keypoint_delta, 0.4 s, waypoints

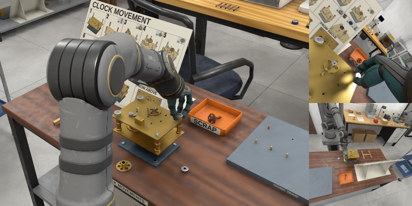R 58 584 785, -2 100 0, 66 1 75, 10, tips 13 29 104, 21 50 105, 5 53 106. Base. Camera 702, 0 57 82, 100 1 0

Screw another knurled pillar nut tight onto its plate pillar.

R499499500506501523506500475t501510496i498493498m500490496 B500500500
